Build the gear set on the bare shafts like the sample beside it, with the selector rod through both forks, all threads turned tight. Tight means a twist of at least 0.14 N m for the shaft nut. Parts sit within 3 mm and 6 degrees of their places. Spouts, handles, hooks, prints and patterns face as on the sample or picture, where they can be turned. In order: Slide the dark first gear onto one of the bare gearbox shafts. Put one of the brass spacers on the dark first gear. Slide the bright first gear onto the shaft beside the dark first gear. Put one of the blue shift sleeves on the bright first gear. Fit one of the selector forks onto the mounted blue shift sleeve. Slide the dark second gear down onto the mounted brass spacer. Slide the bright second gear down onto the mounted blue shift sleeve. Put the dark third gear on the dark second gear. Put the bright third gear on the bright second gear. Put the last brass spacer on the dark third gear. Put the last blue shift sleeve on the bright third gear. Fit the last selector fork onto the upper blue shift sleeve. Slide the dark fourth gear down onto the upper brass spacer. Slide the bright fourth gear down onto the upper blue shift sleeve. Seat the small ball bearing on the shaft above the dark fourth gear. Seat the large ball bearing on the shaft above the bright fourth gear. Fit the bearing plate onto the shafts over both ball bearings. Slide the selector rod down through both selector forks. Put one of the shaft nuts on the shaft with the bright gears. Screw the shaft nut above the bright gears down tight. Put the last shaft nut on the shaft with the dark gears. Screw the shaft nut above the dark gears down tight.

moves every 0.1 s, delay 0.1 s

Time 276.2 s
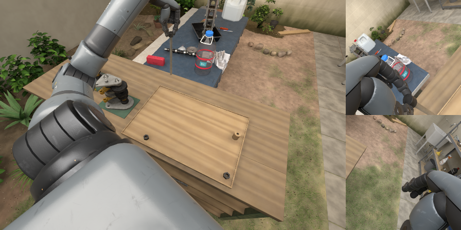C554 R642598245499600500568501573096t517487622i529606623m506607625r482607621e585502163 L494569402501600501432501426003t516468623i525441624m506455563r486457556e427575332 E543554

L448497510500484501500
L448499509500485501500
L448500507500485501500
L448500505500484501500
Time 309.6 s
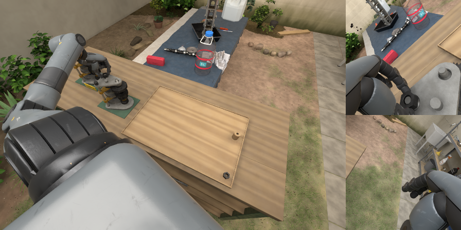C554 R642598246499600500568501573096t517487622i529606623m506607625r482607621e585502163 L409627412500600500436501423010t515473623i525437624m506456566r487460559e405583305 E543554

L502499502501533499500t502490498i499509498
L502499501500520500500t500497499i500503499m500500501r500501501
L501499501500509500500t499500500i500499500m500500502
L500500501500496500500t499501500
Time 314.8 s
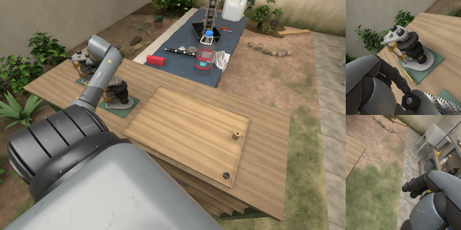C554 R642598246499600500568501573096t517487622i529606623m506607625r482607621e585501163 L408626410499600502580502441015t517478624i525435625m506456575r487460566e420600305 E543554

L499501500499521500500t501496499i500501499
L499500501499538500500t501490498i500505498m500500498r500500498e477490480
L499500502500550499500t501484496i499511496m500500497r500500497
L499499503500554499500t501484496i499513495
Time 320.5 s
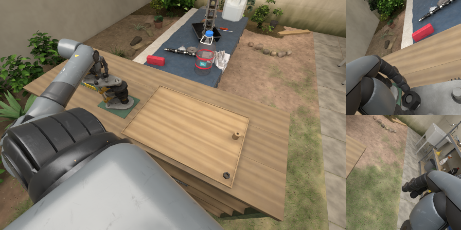C554 R642598246499600500568501573096t517487622i529606623m506607625r482607621e585501164 L408627411500600501507501400016t515476623i525432624m506456569r487460561e405590297 E543554

L501500498500451501500t502496501i500503501m500501506r500500506
L501500498500459501500r500500505
L501500499499472501500t501495500i499504500
L501500499499484500500t501498500
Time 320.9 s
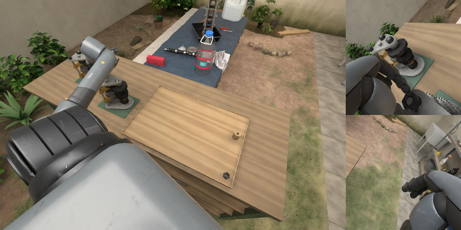C554 R642598246499600499568501573096t517487622i529606623m506607625r482607621e585501163 L408627410499600502571502430014t516475624i525433625m506457574r487460566e414597302 E543554

L500501500499495500500t502493498i500506498m500500499r500500499
L499501501499507500500t502487497i499512496m500500497r500500497
L499500502499523500500t503483495i499515495
L499500503500540500500t502486496i499512496m500500497r500500497e477489480
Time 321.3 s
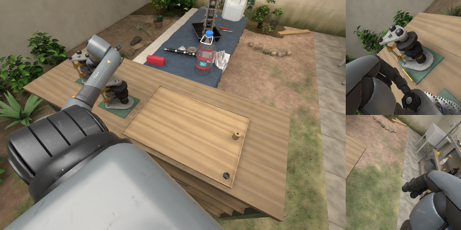C554 R642598246499600500568501573096t517487622i529606623m506607625r482607621e585501163 L408627410499600501574502433011t515474623i525436624m506457573r487460565e415597302 E543554

L500500503500551499500t503491498i500507498m500500497r500500497
L500500503500554499500t503493499i499506499m500500497r500500497
L501500503500553499500t503492499i499508498m500500497r500500497
L502500503500551499500t502491498i499510497m500500497r500500497
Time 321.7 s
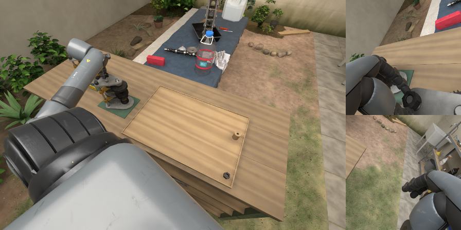C554 R642598246499600500568501573096t517487622i529606623m506607625r482607621e585501164 L408627411499600501517501402009t516472623i525436625m506457570r487460562e407591297 E543554

L503501502499551499500t502489497i499513496m500500497
L504501502499551499500t502488497i499514495m500500497r500499498
L504500501499550499500t503487497i499515495m500500497r500499498
L504499500500542499500m500499498
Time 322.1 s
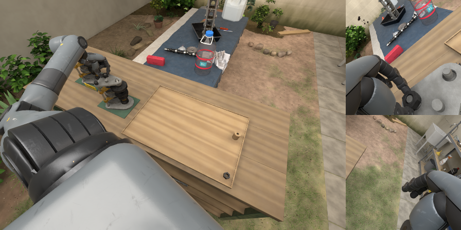C554 R642598246499600500568501573096t517487622i529606623m506607625r482607621e585501163 L409627412500600501443500418008t515471623i525436625m506457566r487459559e405581305 E543554

L503499499500532499500t503491498i499510497
L502499498500520500500t501497499i500502499m500500501r500500501
Lt501500500i500499500
L500499498499495500500t500501500i500498500
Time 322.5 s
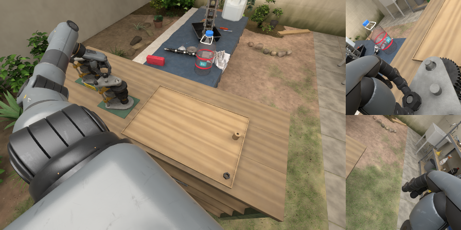C554 R642598245499600499568501573096t517487622i529606623m506607625r482607621e585501163 L410627412501600501411502455009t514472623i525437624m506456564r487459557e413574320 E543554

L499500498499483500500t501501500i500498500
L498501498500466501500t501502500i500497500
L497500498500453501500t501503500i500496500e476522451
L497499497501449501500i500497500e488528457
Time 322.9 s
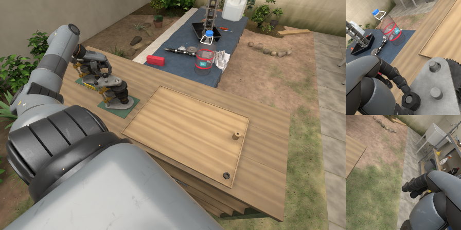C554 R642598245499600499568501573096t517487622i529606623m506607625r482607621e585501163 L409627412500600499432500427014t514475623i525433624m506456565r487459558e405581307 E543554

L498499498502449501500t501502500m500500501r500501501
L500498498502449501500t501501500m500500504r500501503e504523476
L500499498501449501500t501501500i500499500m500500505r500501505
L500500498501447501500t501501500m500500506r500500505
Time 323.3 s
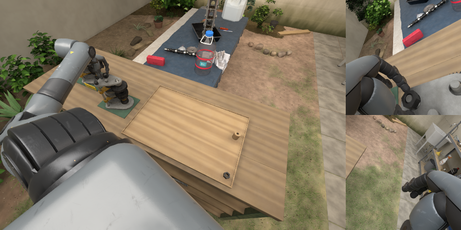C554 R642598246499600500568501573096t517487622i529606623m506607625r482607621e585501163 L408627411500600500493500400017t515477623i526431624m506456566r487460559e405589298 E543554

L501499498502446501500t502499500m500500506r500500506
L501498498502452501500t501495500i499506500r500500504
L501499498501463501500i499509500
L501499499500475501500i499504500
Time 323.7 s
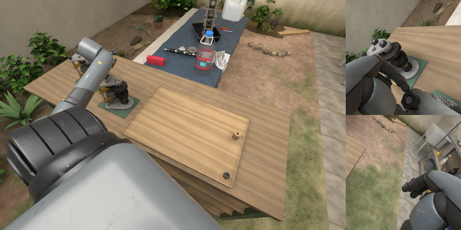C554 R642598246499600500568501573096t517487622i529606623m506607625r482607621e585502163 L408627410500600501564501423016t516476623i526431625m506457574r487460566e414597301 E543554

L501499500500486501500t501500500
L500499500500499501500t502494499i499505498m500500499r500500499
L499499501500511501500t503488497i499511496m500500497r500500497
L499499502500528500500t503487497e481493484
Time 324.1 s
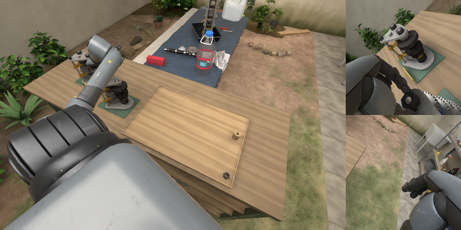C554 R642598246499600500568501573096t517487622i529606623m506607625r482607621e585502163 L408627409499600501580501439013t515475623i525435625m506456574r487460567e418599305 E543554

L499500503500544499500t502492498i500506498m500500497r500500497
L499499503500553499500t502491498i500506499m500500497r500500497
L499499503500555499500t501489497i499507498m500500497r500500497
L500499503501553499500t500488497i499510497m500500497r500500497
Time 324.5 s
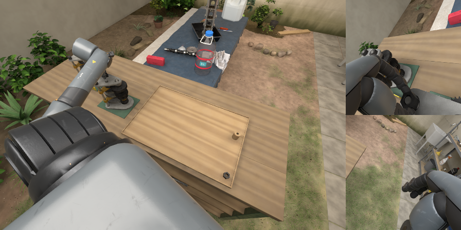C554 R642598246499600500568501573096t517487622i529606623m506607625r482607621e585501164 L408627411499600500522500402011t517473623i525436624m506456570r487460562e406591297 E543554

L501500503500551499500t500487497i499512496m500500497r500500497
L501500503500550499500t501486497i499513496m500500497
L502500503500552499500m500500497r500499498
L502499502500548498500i499513496r500499498
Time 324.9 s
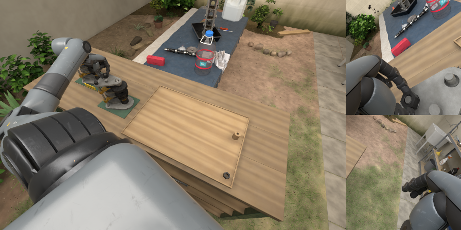C554 R642598246499600500568501573096t517487622i529606623m506607625r482607621e585501164 L409627412500600500455500411010t516473623i525436624m506456567r487460559e404583303 E543554

L502499502500539498500m500499498
L502499501500529499500t501492498i499508498m500500499
L502499500500517500500t500499500i500501500m500500501r500501501
L501499500500505500500t500501500i500499500
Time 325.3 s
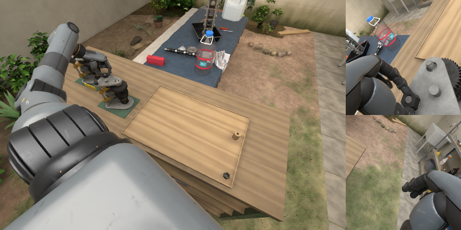C554 R642598246499600500568501573096t517487622i529606623m506607625r482607621e585501163 L410627412501600500413501451010t516473623i525436624m506456564r487459557e412576319 E543554

L499499500500492500500t500501500i500498500
L498500499500478501500t500501500i500498500
L497501498499462501500t500502500i500497500
L497501497500452500500e482524454
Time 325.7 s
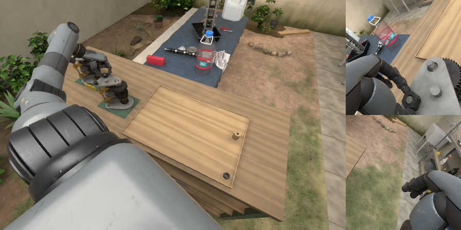C554 R642598245499600499568501573096t517487622i529606623m506607625r482607621e585501163 L409627412501600500418501442013t516475623i525434625m506456565r487460558e409577315 E543554

L498499497501450500500e493528460
L499499498501449500500r500500501
L499500499501449501500t500501500i500499500m500501505r500500504
L500501498501448501500t501501500i500498500m500500506r500500505
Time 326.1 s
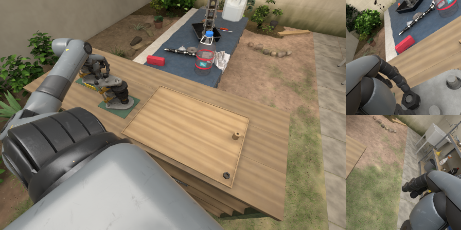C554 R642598246499600500568501573096t517487622i529606623m506607625r482607621e585501164 L408627411501600500480500402016t516477623i525432625m506456565r487460559e405588299 E543554

L500501498501446501500m500500506r500500506
L500501498500448501500t501497500i500502500m500499506r500500505
L501500498500456501500t500495500i499504500
L502500498500466501500t501499500
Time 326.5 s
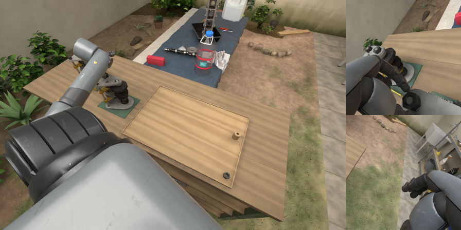C554 R642598246499600500568501573096t517487622i529606623m506607625r482607621e585501163 L408627410500600502555501417017t516478624i526431625m506456573r487460565e412596300 E543554

L501501499499479501500i500504500
L500501500499489501500i500504500
Lt500501500i500504500
L500500499499499500500t500496500i500501500
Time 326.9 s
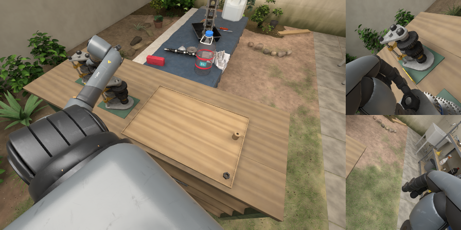C554 R642598246499600499568501573096t517487622i529606623m506607625r482607621e585501163 L408627409499600502581502442014t517477624i525436625m506456575r487460567e418599305 E543554

L500500499t501490498i500506498m500500497r500500498
Lt501485497i499511496r500500497
Lt501487497m500500497
Lt501486497i499513496m500500497r500500497
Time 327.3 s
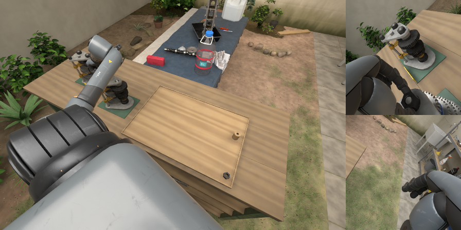C554 R642598246499600500568501573096t517487622i529606623m506607625r482607621e585501163 L408627409499600501582502442011t517474623i525437624m506456573r487460565e418599306 E543554

Lm500500497r500500497
L499500500m500500497
Lt502485496m500500497r500500497
Li499513495m500500497
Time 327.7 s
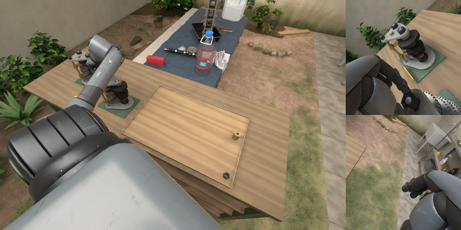C554 R642598246499600500568501573096t517487622i529606623m506607625r482607621e585501163 L408627409499600501582502442011t516474623i525438624m506456569r487460561e418599306 E543554

Lm500500497r500499497
Li499514495m500500497
L499500500500504500500
L498499500500511500500t503484496m500499498r500499499
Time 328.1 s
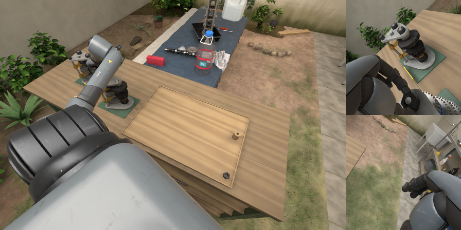C554 R642598246499600500568501573096t517487622i529606623m506607625r482607621e585501163 L408627409499600501582502442010t516474623i525438624m506456566r487459558e418599306 E543554

L498500501500525500500
L498500502500541499500
L498500503500552499500r500499499
L499500503500555499500
